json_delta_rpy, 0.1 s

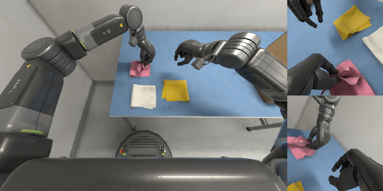R 497 -167 910, 25 14 -96, 84 46 29, 4, tips 15 33 124, 16 60 126, 6 43 74, -10 40 66, -21 39 59. L 546 -3 844, -1 26 -96, 1 96 26, 0, tips 15 -43 125, 22 -52 126, 8 -52 126, -13 -47 122, -28 -49 109. Base. Head 0 54. Camera 141 -2 1248, 45 0 -89, 0 -100 0

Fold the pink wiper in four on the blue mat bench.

{"left": {"position": {"x": 0.0, "y": -2.8, "z": -3.4}, "rotation": {"roll": 0.7, "pitch": 0.0, "yaw": -0.1}}}
